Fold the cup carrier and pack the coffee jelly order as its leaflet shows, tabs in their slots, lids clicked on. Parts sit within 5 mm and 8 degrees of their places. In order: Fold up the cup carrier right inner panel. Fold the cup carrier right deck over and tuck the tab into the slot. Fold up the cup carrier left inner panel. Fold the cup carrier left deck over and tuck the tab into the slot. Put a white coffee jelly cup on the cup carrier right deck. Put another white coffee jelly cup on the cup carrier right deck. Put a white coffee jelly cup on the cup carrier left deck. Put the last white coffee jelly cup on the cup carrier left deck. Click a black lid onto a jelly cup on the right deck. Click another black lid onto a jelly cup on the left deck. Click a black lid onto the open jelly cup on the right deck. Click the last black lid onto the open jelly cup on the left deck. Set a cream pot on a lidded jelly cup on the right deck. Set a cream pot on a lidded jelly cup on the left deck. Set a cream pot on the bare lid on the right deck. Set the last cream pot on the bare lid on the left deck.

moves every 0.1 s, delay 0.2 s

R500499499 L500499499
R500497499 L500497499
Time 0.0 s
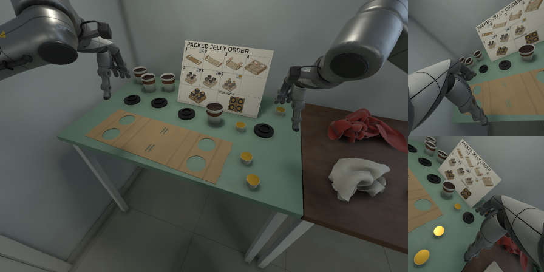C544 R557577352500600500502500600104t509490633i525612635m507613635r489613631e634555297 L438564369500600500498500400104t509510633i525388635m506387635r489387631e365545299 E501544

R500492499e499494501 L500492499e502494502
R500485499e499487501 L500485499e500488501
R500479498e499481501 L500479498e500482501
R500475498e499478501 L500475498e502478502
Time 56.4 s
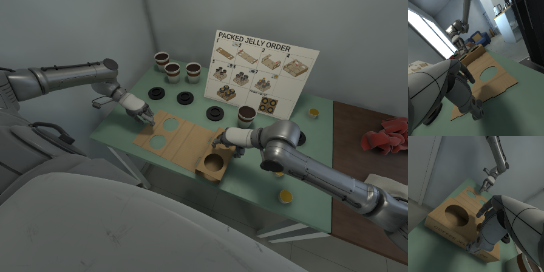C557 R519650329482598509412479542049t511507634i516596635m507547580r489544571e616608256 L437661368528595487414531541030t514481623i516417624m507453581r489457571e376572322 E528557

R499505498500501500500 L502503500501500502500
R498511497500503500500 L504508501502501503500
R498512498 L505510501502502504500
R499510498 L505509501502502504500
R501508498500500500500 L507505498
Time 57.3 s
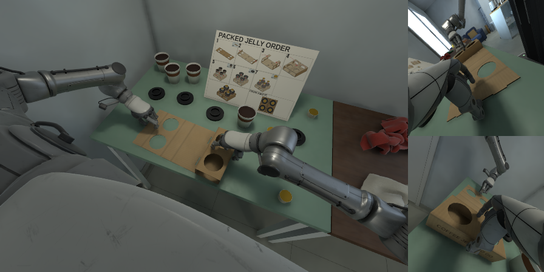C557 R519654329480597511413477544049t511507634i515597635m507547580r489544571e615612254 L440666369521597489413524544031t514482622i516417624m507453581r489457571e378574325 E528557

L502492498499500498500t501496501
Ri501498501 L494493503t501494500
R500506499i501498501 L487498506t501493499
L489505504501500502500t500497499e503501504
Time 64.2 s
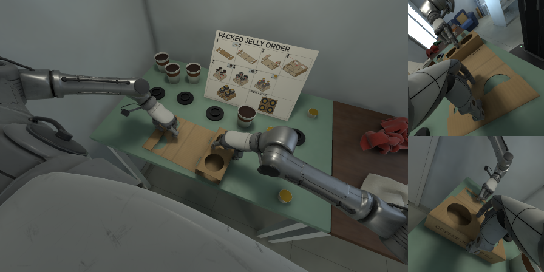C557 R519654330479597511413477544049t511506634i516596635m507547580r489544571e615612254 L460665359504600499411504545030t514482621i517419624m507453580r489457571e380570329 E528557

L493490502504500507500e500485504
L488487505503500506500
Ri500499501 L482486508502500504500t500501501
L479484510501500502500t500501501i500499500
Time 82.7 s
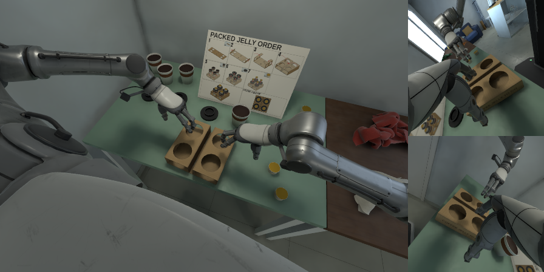C557 R530637323488599507412486545104t509490633i526607636m507612636r489544571e627599251 L475637351513599494412514545104t509510633i526388635m507387635r489456571e381558330 E528557

hold
hold
hold
hold
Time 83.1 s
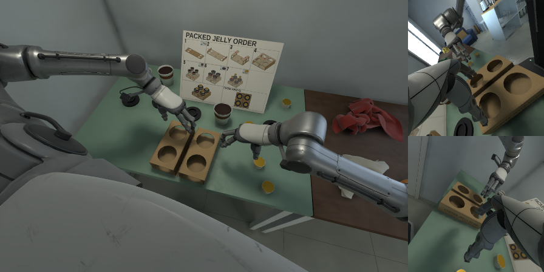C557 R529637323488599507412486545104t509490633i526607636m507612636r489544571e625599254 L474637351512599494412513545104t509510633i526388635m507387635r489456571e377558328 E528557

hold
hold
hold
hold
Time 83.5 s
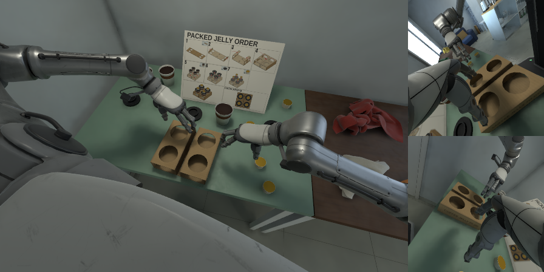C557 R530637323488599507412486545104t509490633i526607636m507612636r489544571e625599254 L474637351512599494412514545104t509510633i526388635m507387635r489456571e377558328 E528557

hold
hold
R505493501 L495499509500496500500
R510486504 L488499521500492501500
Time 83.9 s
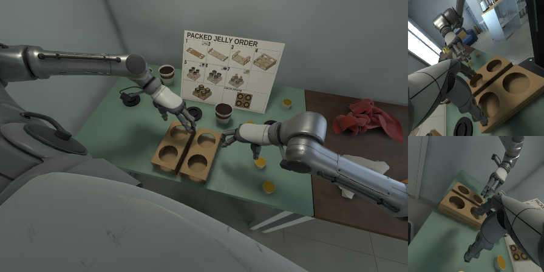C557 R530637323488599507412486545104t509490633i526607636m507612636r489544571e626599254 L474637351512599494412514545104t509510633i526388635m507387635r489456571e378558328 E528557

R518481509 L483499529500489501500
R525478514 L481499533500486501500t500499500i500501500m500501500
R528477515 L481499534500484502500
R526478513 L481499534500482502500t500498501i500502501m500502500
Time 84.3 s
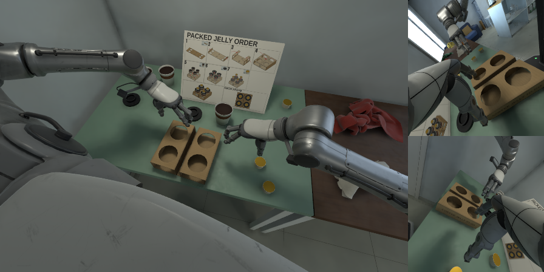C557 R534633325488599507412486545104t509490633i526607636m507612636r489544571e628594255 L470637359512599495407513535104t509510633i526388635m507387635r489456571e376556327 E528557

R520483510 L482499533500482502500
R514488507 L482499532500482502500t500498501i500502501
R507493503 L482499530500482502500t500496501i500502500
R503497500 L483499529500482502500t500492502i500504501m500503501r500500498e501493502
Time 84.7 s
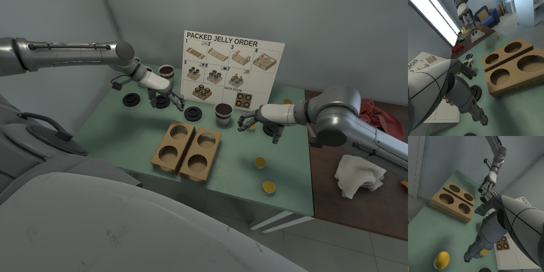C557 R544624332488599507412486545104t509490633i526607636m507612636r489544571e634583255 L461637375511599497401511510104t509509633i526389635m507389635r489456571e375554326 E528557

L484499528501482502500t500501500i500500499m500503500r500501500e503495503
L484498529501482502500t500501500i500499500m500501500
L484499528500482502500t499498500i500501500m500501500r500500499
L485499528500482502500t500500499i500502500m500502500r500500501
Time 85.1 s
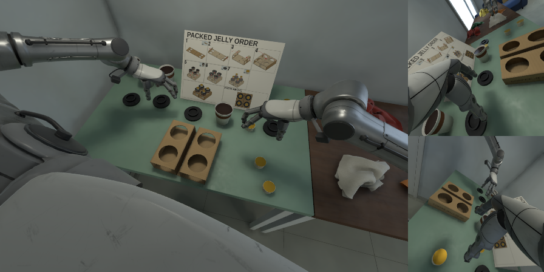C557 R546622333488599507412486545104t509490633i526607636m507612636r489544571e635581255 L454637389509600498402508483095t510503635i526393636m507391636r489456570e375551326 E528557

L485499528501482502500i500503500
L484499529501481502500i500502499m500503499r500500501
L484499529500481502500m500502500
L484499530500482502500i500502500m500503500
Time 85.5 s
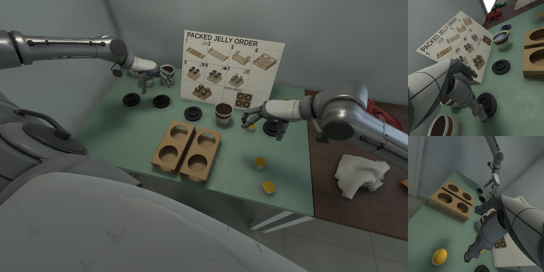C557 R546622333488599507412486545104t509490633i526607636m507612636r489544571e635582255 L446638402506600499410506457095t509505634i526394636m507393636r489457571e376551327 E528557

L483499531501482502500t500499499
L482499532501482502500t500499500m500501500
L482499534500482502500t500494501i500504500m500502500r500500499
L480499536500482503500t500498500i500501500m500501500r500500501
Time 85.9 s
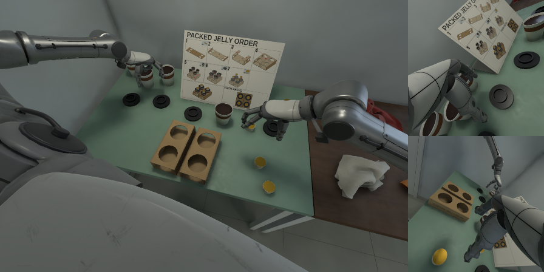C557 R546622333488599507412486545104t509490633i526607636m507612636r489544571e635582255 L439638415504600500425503434092t510505634i526396636m507396635r489457571e378553329 E528557

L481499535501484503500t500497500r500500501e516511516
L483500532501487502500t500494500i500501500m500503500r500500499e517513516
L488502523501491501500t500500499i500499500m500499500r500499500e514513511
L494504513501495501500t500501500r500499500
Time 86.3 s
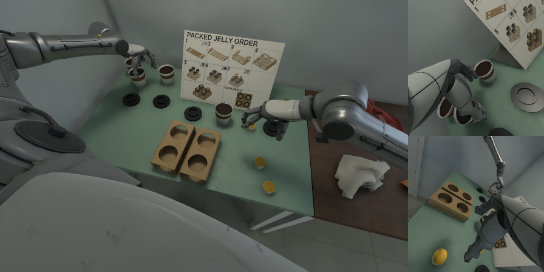C557 R546622333488599507412486545104t509490633i526607636m507612636r489544571e635582255 L429638433501600499446500416087t510501634i526398636m507398635r489457572e385558335 E528557

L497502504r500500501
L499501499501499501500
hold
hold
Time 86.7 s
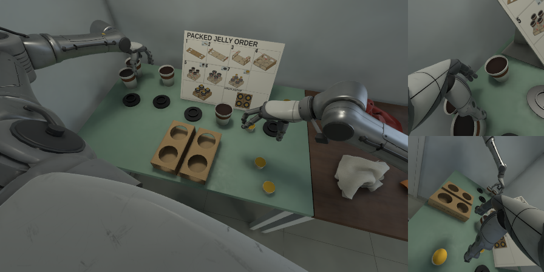C557 R546623332488599507412486545104t509490633i526607636m507612636r489544571e635582254 L426640438501600499452500412087t510501634i526397636m507397635r489456571e387561337 E528557

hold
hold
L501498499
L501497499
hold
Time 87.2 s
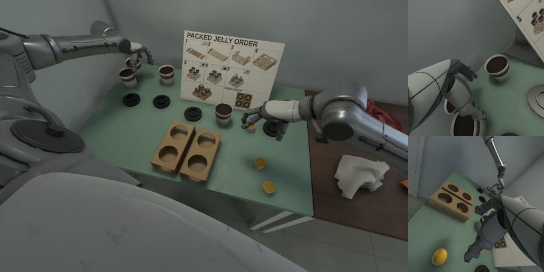C557 R546623333488599507412486545104t509490633i526607636m507612636r489544571e634582255 L426640438500600500453500412088t510501634i526397636m507397635r489456572e387561337 E528557

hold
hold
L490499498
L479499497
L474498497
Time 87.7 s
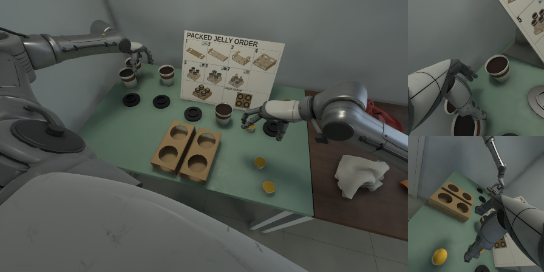C557 R546623333488599507412486545104t509490633i526607636m507612636r489544571e634582255 L426640439500600500452500412088t510501634i526397636m507397635r489456572e386561337 E528557

L475498497
L475499497
L475499497
L475498497
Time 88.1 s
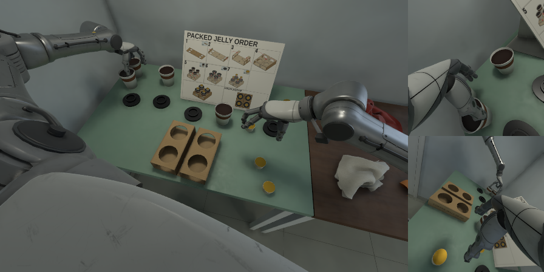C557 R546622333488599507412486545104t509490633i526607636m507612636r489544571e635582255 L415640438500600500453500412088t510501634i526397636m507397635r489456572e384560335 E528557

L476499496
L486502497
L496507498
L500513499
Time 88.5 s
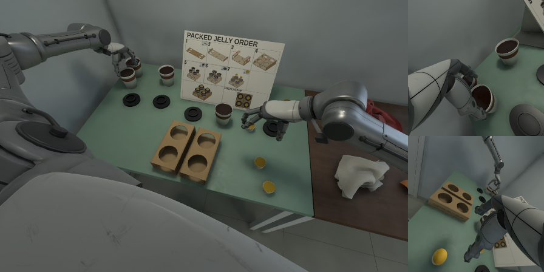C557 R546623333488599507412486545104t509490633i526607636m507612636r489544571e635582255 L405640437500600500453500412088t510501634i526397636m507397635r489456572e383560333 E528557

L501516499t500499500i500501500m500502500
L501518497t501496500i500504500m499504501
L500520497t501492500i500507500m499507502
L499519498t502490500i500510500m499506503
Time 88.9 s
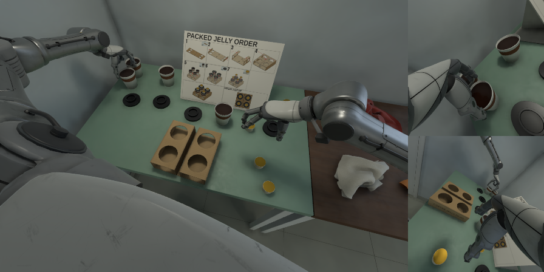C557 R546622333488599507412486545104t509490633i526607636m507612636r489544571e634582256 L404643439501600503453503412086t510500634i526398636m507400633r489457572e383563335 E528557

Lt500498500i500511500m499504503
L498516498495500501500t500497500i500498500m499499504r500500499
Lt500492500i500497500m499501503r500500497
L497516497t500491501m499500504
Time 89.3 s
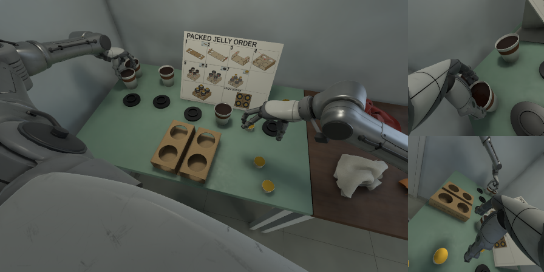C557 R546623334488599507412486545104t509490633i526607636m507612636r489544571e634582257 L404644439501600504452504412072t511498634i526409636m508411631r489457572e383564335 E528557

Lt500491501r500500497
Lt500491501r500500497
L498517498t500491501r500500497
hold
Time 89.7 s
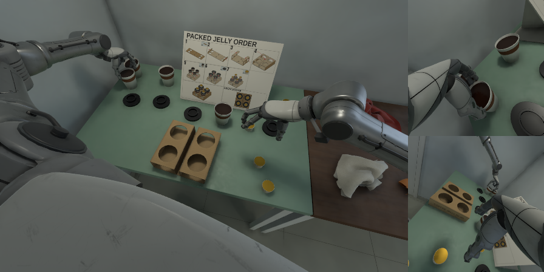C557 R546623334488599507412486545104t509490633i526607636m507612636r489544571e634582257 L404645439501600504452504412074t511498634i526405636m507411631r489456569e383565335 E528557

L498515497t500491500r500499497
L499508495495501501500
L503499492495502501500
L513491483496505501500t500492500r500499499e493484497
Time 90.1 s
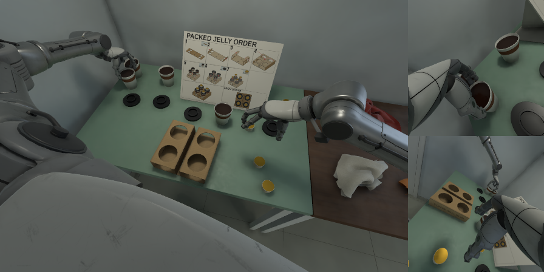C557 R546623334488599507412486545104t509490633i526607636m507612636r489544571e634582257 L404644439501600504452504412074t511498634i526405636m507411631r489456565e383564335 E528557

L525485473497509501500t500491500i500503500m500506501r500499498e489477492
L533483464498513500500t500494500r500499499e488476489
L537483461499516500500t500493500i500505500m500505500
L536487463499517500500t500501500i500499500m500498501r500500502
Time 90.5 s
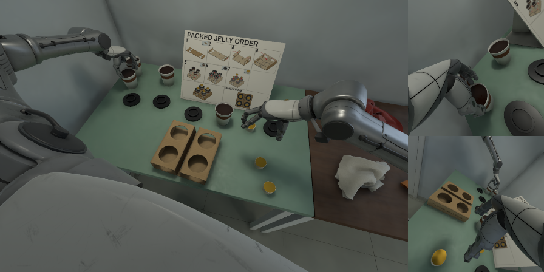C557 R546622332488599506412486545104t509490633i526607636m507612636r489544571e635582254 L412640430500600501443501418063t512488634i526406636m506412635r489455563e379554329 E528557

L523494478498511500500t500501500i500502500r500502509
L509499492498505499500t500502500i500503500r500501506
L502500498499501499500r500501506
hold
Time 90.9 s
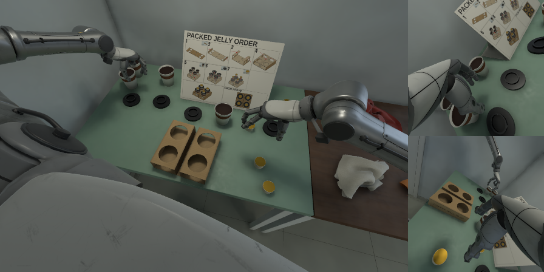C557 R546622333488599507412486545104t509490633i526607636m507612636r489544571e634582255 L422636419499600501429500429061t512487634i526408636m506412636r489455565e376550327 E528557

Lr500501502
hold
L495499504500501500500
L487500511500504500500t500501500i500499500
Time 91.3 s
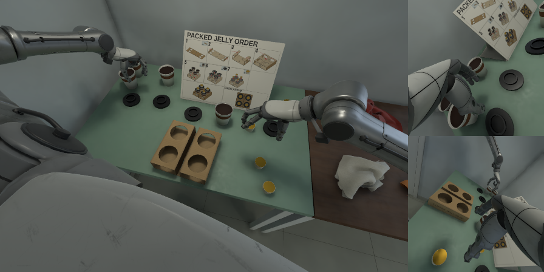C557 R546622333488599507412486545104t509490633i526607636m507612636r489544571e635582255 L423636419500600500429500430059t512487634i526411636m506411636r489456571e376550327 E528557

L478501520500508500500t499504500i500496500m500496500
L470501527500511500500t500501500i500499500m500499500
L469501528500512500500t499503500i500497500m500496500
L472501525500510501500t499505500i500495500m500495500
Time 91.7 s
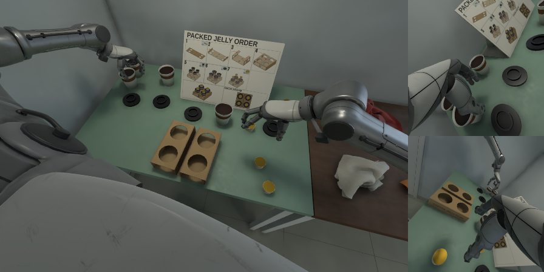C557 R546622333488599507412486545104t509490633i526607636m507612636r489544571e635582255 L416637426500600500423500436063t512489634i526409636m506410636r489457571e381559332 E528557

L480503517501507501500t499509500i500491500m500491500
L489505509501504501500t498510500i500490500m500490500
L495503503500502501500
hold
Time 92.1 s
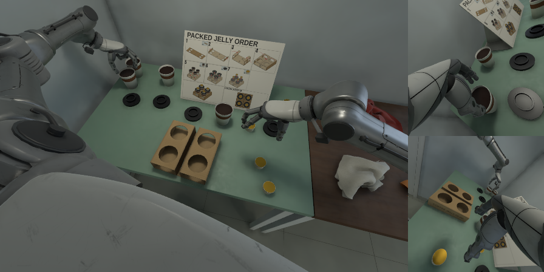C557 R546622332488599507412486545104t509490633i526607636m507612636r489544571e635582254 L405639435501600500415501447077t511495634i526402636m506403636r489457571e393567341 E528557

hold
L500499498
R500499499
hold
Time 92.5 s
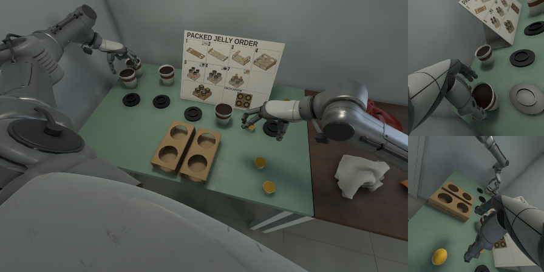C557 R546622332488599507412486545104t509490633i526607636m507612636r489544571e635582255 L404640436500600500415500448087t510501634i526398636m506397636r489457571e395568343 E528557

L501502498
L501506498
L501511499500500501500
L501515499i500499500
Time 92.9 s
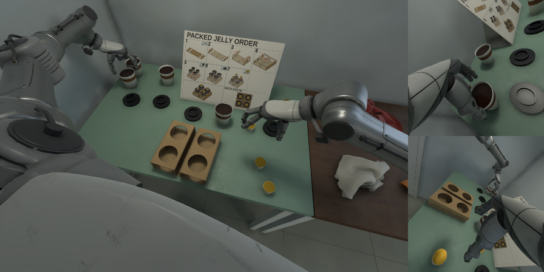C557 R546622333488599507412486545104t509490633i526607636m507612636r489544571e635582255 L404641436500600500415500448087t510501634i526398636m506397636r489457571e397569343 E528557

L501515498t501497500i500502500m500503500
L500510497t501494500i500506500m500507500
L501505497t502491500i500510500m500510500
Lt502490500i500510500m500511500
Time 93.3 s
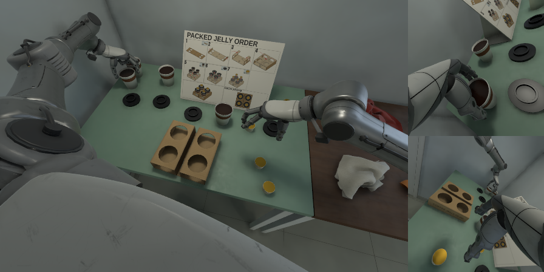C557 R546622332488599507412486545104t509490633i526607636m507612636r489544571e634582254 L404648436500600500415500448082t511498634i526400636m506400636r489457571e401572345 E528557

Lt501491500i500509500m500505500
L501498498t500501500i500503500m500500499
Lt500498500i500499500m500502499
Lt500493500i499501500m500504499r500500497
